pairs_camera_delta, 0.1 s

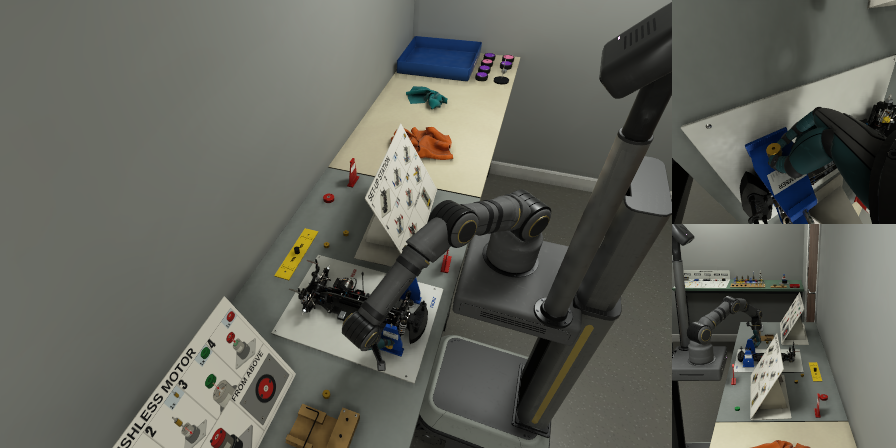R 133 312 1147, 78 18 60, -62 33 71, 5, tips 12 26 104, 13 51 105, 5 37 60. Base. Camera 1066, -6 -73 -68

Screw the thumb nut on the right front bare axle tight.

position x=+3 y=+1 z=-4 rotation rx=+12.7 ry=-21.4 rz=+21.3 grip=-5 thumb thumb_x=+3 thumb_y=+20 thumb_z=-7 index index_x=+4 index_y=-21 index_z=-9 middle middle_x=+0 middle_y=+0 middle_z=-3
